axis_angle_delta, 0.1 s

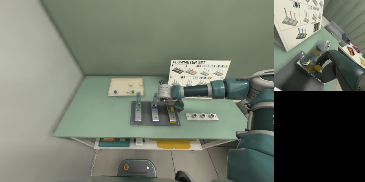R 439 -236 928, 0 0 -100, 10 -100 0, 19, tips 16 29 124, 24 63 125, 7 63 125, -10 43 56, -22 42 51. Base. Camera 130 -3 1477, 64 1 -77, 2 -100 0

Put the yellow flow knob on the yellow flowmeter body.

position: 0.0 0.0 -0.5; rotation: 0.48 -0.01 0.88 0.1; gripper: 0.5; thumb: 0.0 1.0 -0.3; index: -0.1 -0.3 -0.1; middle: -0.1 -0.8 -0.3; ring: 0.0 0.0 0.0; little: 0.0 0.0 0.0
base: 0.0 0.0 0.0
